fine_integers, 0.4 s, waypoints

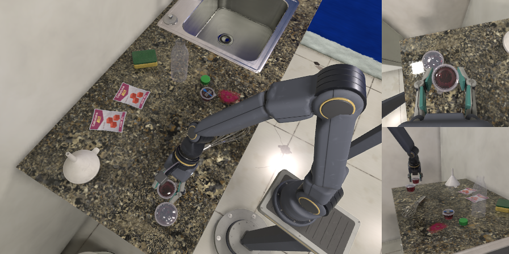R 427 206 94, 2 57 -82, 100 -4 0, 54. Camera 318 311 821, 22 -38 -90, -79 -61 7
42682,20646,9393,-19097,-18431,-6071,5362

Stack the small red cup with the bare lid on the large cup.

39583,24694,8455,-19095,-18433,-6070,5214
